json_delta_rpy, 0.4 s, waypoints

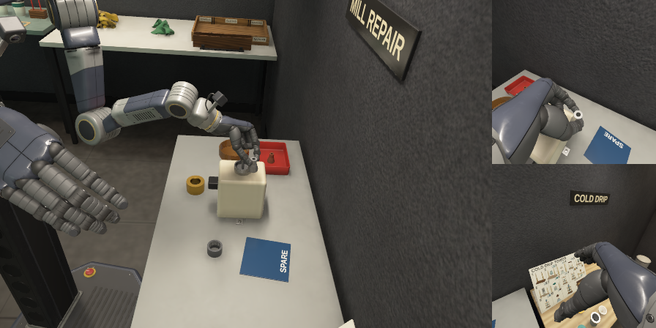R 426 -358 502, 57 25 -78, 69 -67 28, 96, tips 15 -12 123, 21 106 124, 4 106 125, -13 107 122, -28 104 102. L 574 102 247, 53 -36 -77, -57 -82 0, 5, tips 15 -32 124, 16 -58 125, 7 -45 63, -10 -43 56, -22 -42 51. Base. Camera 632 -660 800, -8 80 -60, 99 15 7

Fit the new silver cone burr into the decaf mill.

{"right": {"position": {"x": 0.0, "y": -0.1, "z": 0.0}, "rotation": {"roll": -0.1, "pitch": 0.0, "yaw": 0.0}}, "left": {"position": {"x": -33.5, "y": 65.8, "z": -5.5}, "rotation": {"roll": 0.0, "pitch": 0.0, "yaw": 0.7}, "grip": 0.00, "thumb": {"thumb_x": 1.2, "thumb_y": -13.0, "thumb_z": -3.5}, "index": {"index_x": 2.0, "index_y": 13.1, "index_z": -5.1}, "middle": {"middle_x": 0.0, "middle_y": 0.0, "middle_z": -0.1}, "ring": {"ring_x": -0.1, "ring_y": -0.3, "ring_z": -0.2}, "little": {"little_x": 0.4, "little_y": 0.0, "little_z": 0.0}}, "base": {"forward": 0.1, "left": 0.1, "turn_left": 0.0}}
